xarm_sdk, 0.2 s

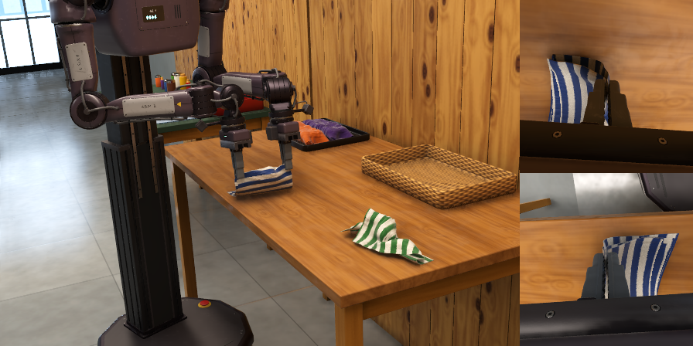R 347 48 79, 14 -5 -99, -94 31 -15, 3. L 394 184 78, 14 -5 -99, 94 -31 15, 4. Base. Camera 1588 -969 588, -72 63 -30, 67 74 -6
right.set_servo_cartesian([347.2, 47.6, 79.0, -171.2, -0.1, -108.2])
right.set_gripper_position(27)
left.set_servo_cartesian([394.5, 183.7, 78.4, 171.4, 0.0, 71.8])
left.set_gripper_position(29)
base.move(0.0, 0.0, 0.0)

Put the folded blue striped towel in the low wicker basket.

right.set_servo_cartesian([355.1, 44.2, 99.2, -167.0, -0.2, -106.7])
right.set_gripper_position(28)
left.set_servo_cartesian([397.6, 181.8, 98.6, 166.8, 0.4, 73.3])
base.move(0.1, -0.2, 0.0)
